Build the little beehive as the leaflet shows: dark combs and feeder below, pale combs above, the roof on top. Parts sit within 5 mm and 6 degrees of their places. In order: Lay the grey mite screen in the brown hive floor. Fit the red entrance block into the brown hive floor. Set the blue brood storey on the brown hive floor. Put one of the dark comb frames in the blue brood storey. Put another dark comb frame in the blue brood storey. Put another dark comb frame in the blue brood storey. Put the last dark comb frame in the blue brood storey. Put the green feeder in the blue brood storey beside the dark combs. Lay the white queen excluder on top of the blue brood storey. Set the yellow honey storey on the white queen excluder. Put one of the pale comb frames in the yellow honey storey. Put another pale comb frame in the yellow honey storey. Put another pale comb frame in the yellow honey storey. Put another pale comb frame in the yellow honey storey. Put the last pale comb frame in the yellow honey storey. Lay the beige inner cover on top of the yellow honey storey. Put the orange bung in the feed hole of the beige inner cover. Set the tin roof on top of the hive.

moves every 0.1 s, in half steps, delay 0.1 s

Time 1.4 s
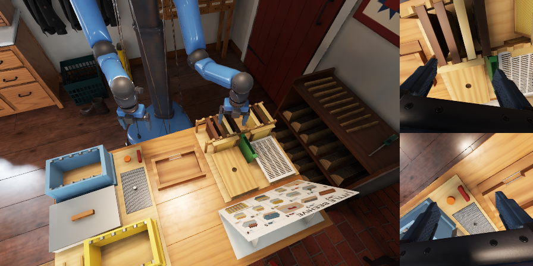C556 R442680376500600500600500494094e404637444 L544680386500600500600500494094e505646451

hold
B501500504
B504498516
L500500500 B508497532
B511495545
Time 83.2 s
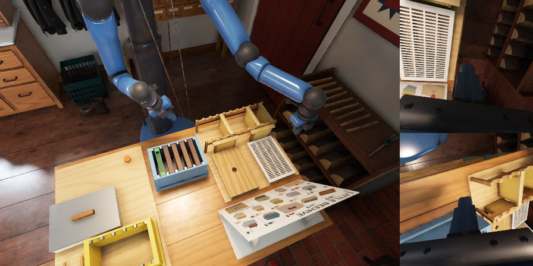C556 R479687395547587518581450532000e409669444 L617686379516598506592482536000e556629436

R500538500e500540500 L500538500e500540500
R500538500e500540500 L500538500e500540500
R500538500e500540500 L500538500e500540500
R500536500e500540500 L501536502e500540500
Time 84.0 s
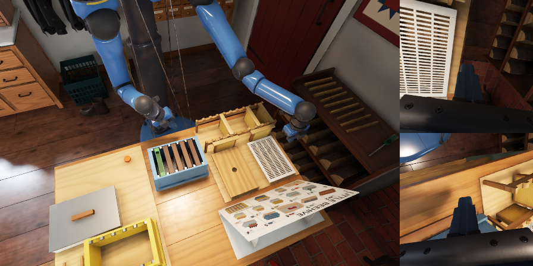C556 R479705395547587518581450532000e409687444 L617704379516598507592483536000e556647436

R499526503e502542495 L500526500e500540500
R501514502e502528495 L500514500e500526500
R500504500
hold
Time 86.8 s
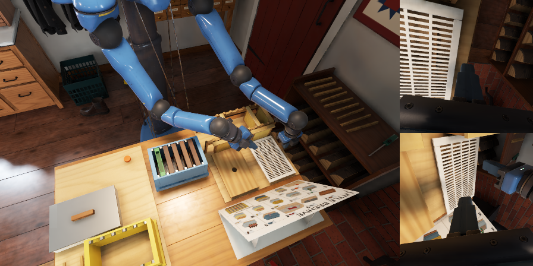C556 R573696362574567503560432542000e463681403 L616716379516598507592482536000e555656436

R516576484516502533500
R501570502516498533500
R493560515515498531500
R491544516513498525500
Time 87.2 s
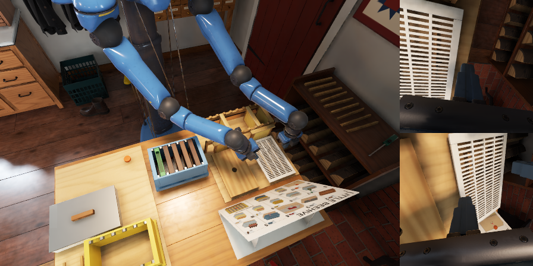C556 R576712360556582512575443534000e474670396 L616716379516598507592482536000e555656436

R492528513510498518500
R494514506506498511500
hold
R500498500
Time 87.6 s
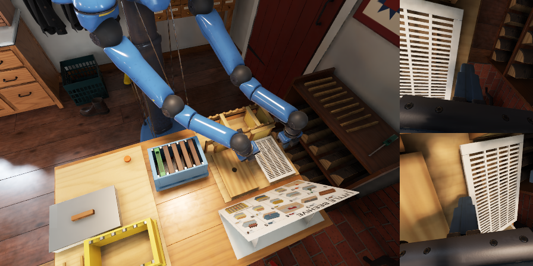C556 R575718363546587519581450532000e479664393 L616716379516598507592482536000e555656436

hold
R500502500 L500502500
R500514500 L500514500
R500524500497502499500 L500524500500502500500
R504522501 L497522499
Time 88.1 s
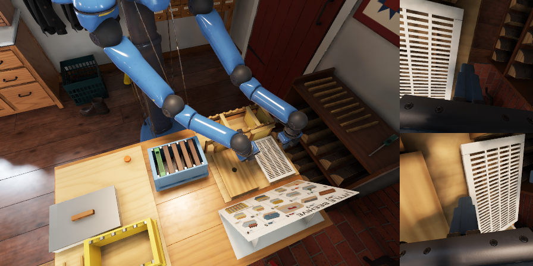C556 R575719363546587519581450532000e479663393 L616718379516598507592482536000e555656436

R508516504500500500500 L492516496
R510506505 L488508496
R510502505 L488502496
R508498504 L492498496
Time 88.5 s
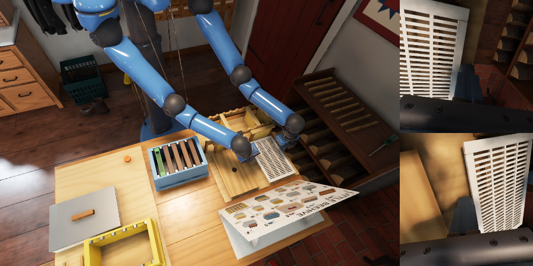C556 R576723363547587518581450532000e481662393 L615722378516598506592483535000e554656436

R505494502 L493496498
R505478502 L495480498499500503500
R503460503 L495462498
R503440503 L496442499
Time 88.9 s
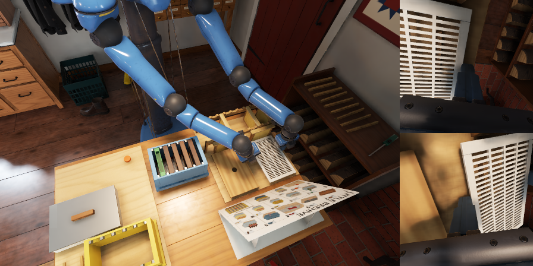C556 R577721363546587518581451532000e481661393 L614720378516598506592482536000e554657436

R503426503 L494428500
R505420502 L496422499
R506424504 L495426498
R506436504 L497440497
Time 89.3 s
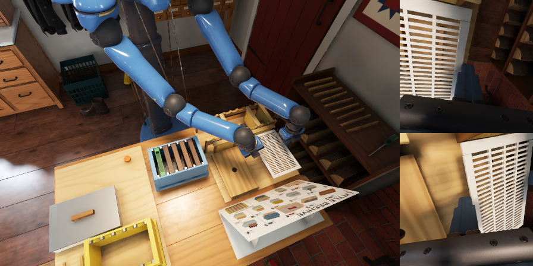C556 R577707363546587517581451532000e481662394 L614705378516598506592482536000e554657436

R505452502 L496454499
R505472502 L496474499
L495490498
hold
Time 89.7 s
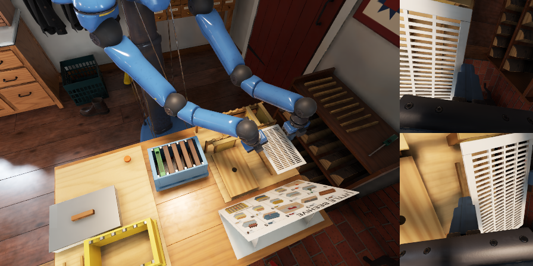C556 R577697363546587517581451532000e482660393 L614696378517598506592482536000e555654435

hold
R503494503 L495496498
R503482503e501486502 L494484500e500486500
R503466503e501468502 L494468500e498470501
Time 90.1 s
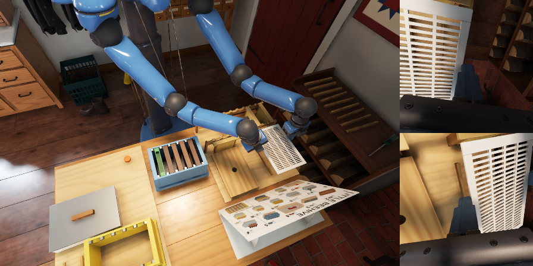C556 R577697363546587518581451532000e482660393 L614695378516598506592482536000e555654435

R503454503e501458502 L496456499e499458498
R504446505e503458501 L493448498e501456497
R503450503e503460501 L495452498e499458498
R505456502e501462502 L495460498e499460498
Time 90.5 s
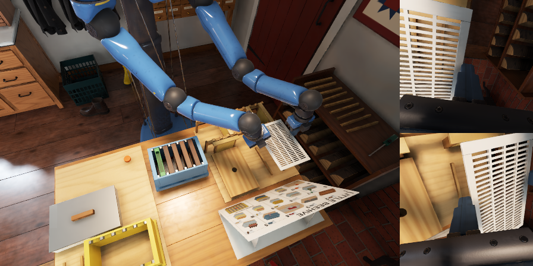C556 R577686363546587518581451532000e482652393 L614685378516598506592482536000e555646434

R505460502e501462502 L496462499e498462501
R505458502e501460502 L496460499e500462500
R503456503e501460502 L495458498e499460498
R503458503e501462502 L495460498e499460498
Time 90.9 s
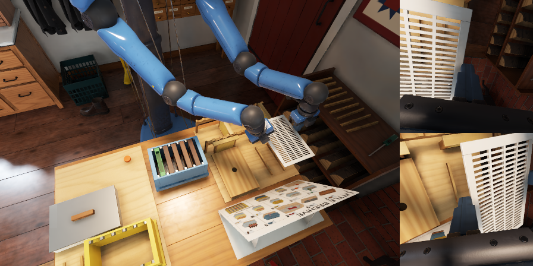C556 R577678363546587518581451532000e482643393 L614676378516598506592482536000e555637434

R503460503e501462502 L493462498e498462501
R503464503e499462503 L494466500e498464501
R503474503e499466503 L496476499e498466501
hold
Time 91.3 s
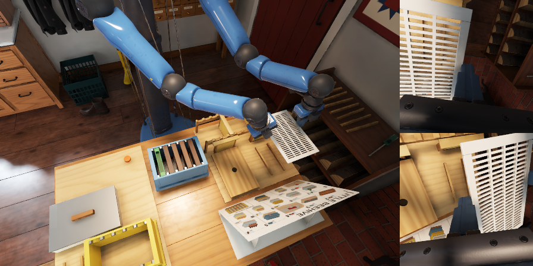C556 R577670363546587518581451532000e482635393 L614668378516598506592482536000e555629434

L495498498
R505498502
hold
hold
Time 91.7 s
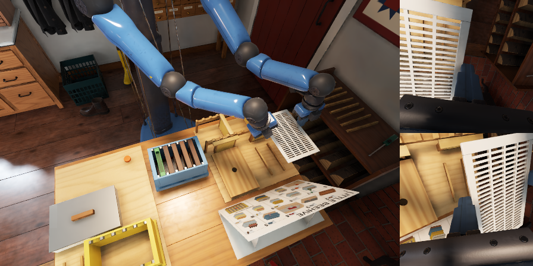C556 R577669363546587518581451532000e482632393 L614668378516598506592482536000e555627435

hold
R504488505 L494490500
R504484505 L496486499
R503494503 L495496498
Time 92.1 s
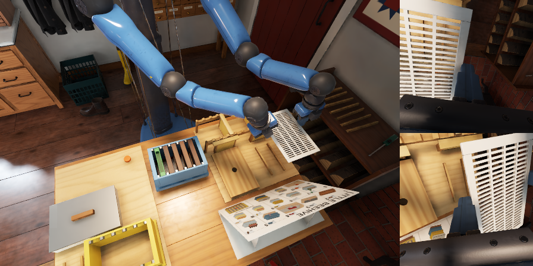C556 R577668363546587518581451532000e482632393 L614667378516598506592482536000e555626435

R503506503 L495508498
R505506502
hold
hold
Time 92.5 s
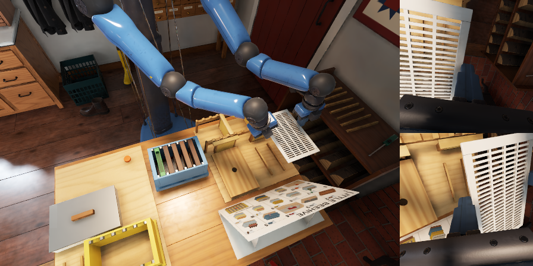C556 R577669363546587518581451532000e482632393 L614668378516598506592482536000e555626435

hold
B500502495
B500507482
B499514465
B499520451
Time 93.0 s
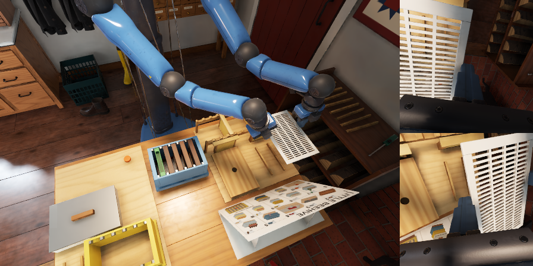C556 R575669361546587516582451530000e481632393 L613668375517598506592482534000e555626433

B499523444
B499523443
B499520450
B499515464
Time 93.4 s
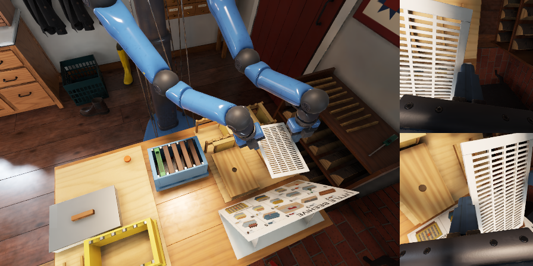C556 R562669348548587509586451516000e474632395 L602668356517598503597482518000e554626422

B500507481
hold
hold
hold
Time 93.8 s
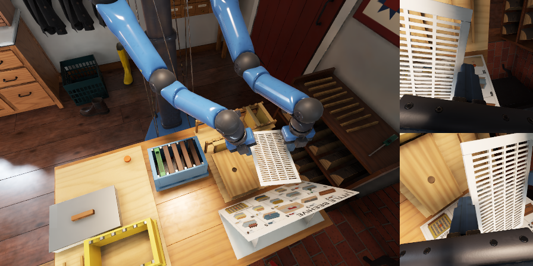C556 R556669343549587505587451510000e471632396 L596668348517598502598482511000e553626418

hold
hold
R506490504 L496492501
R505486502 L494488500
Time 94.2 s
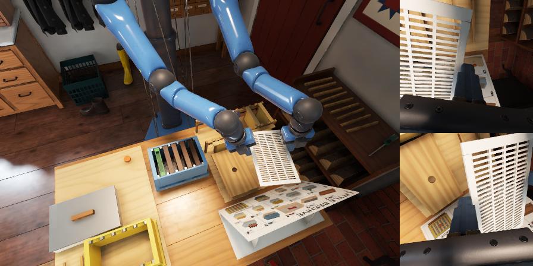C556 R555669343549587505586451510000e471632396 L596668348518598502598482511000e553626418

R503494501 L494496500
R503504501 L494508500
R505506502 L494508500
hold
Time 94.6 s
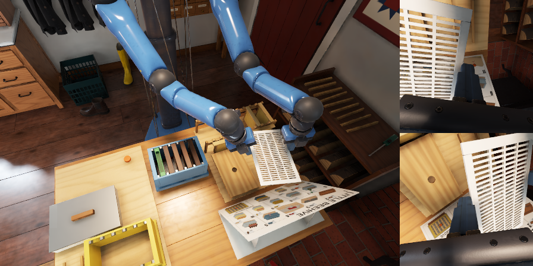C556 R555669343549587505586451510000e471632396 L596667348517598502598482511000e553627418

R505498502
hold
hold
R505486502e501490502 L494488500e500490500
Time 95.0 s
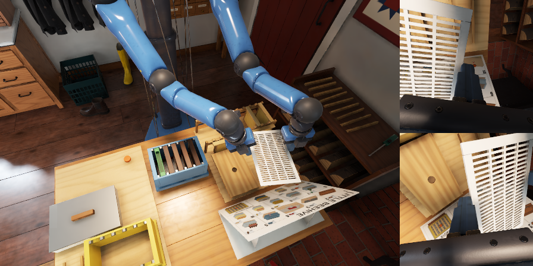C556 R556669343549587505586451510000e471632396 L596668348517598502598482511000e553627418

R505470502e501474502 L494472500e500472500
R505454502e500460500 L496458499e499460498
R503450503e502458499 L494452500e499458498
R503450503e500460500 L494452500e499460498
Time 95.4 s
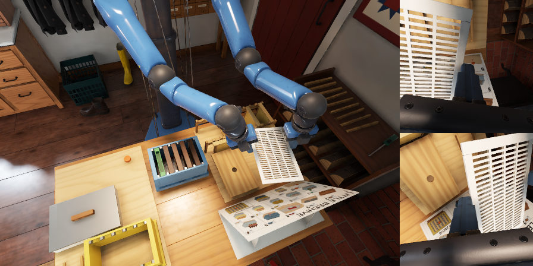C556 R556662343549587505586451510000e471627396 L596661348518598502598482511000e553621418

R505460502e501462502 L494460500e500462500
R504476501e501468502 L496478499e498470501
L496494499
hold
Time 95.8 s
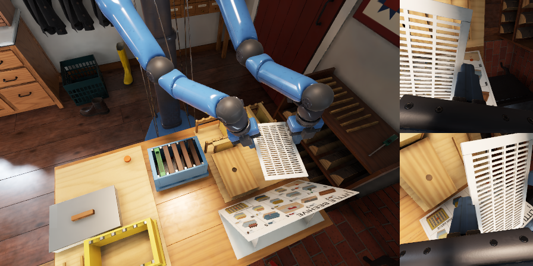C556 R555655343549587505586451510000e471619396 L596654348518598502598482511000e553613418

hold
R505496502
hold
hold
R498488505499502498500 L489490500501504502500
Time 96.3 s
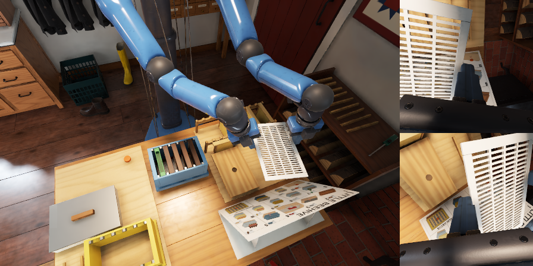C556 R556656343549587505586451510000e471619396 L596654348517598502598482511000e553613418

R490480508499506498500 L480480497501508502500
R472490516499514498500 L463490492501516502500
R452510526499524498500 L443512488501524502500
R439524530499530498500 L428526487501530502500
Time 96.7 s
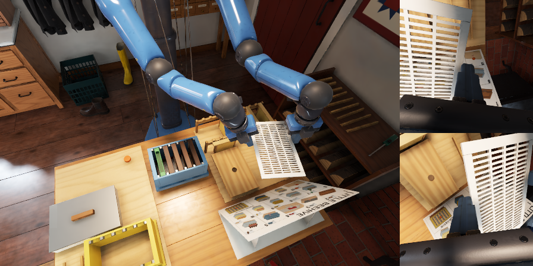C556 R552654345549587502587451505000e469623399 L592653347517598501598483505000e551614417

R435528532499532498500 L423530485499534503500
R435530532501532497500 L420530484499534503500
R437532531502532499500 L418532484501534502500
R439532530500534500500 L416534485501534502500
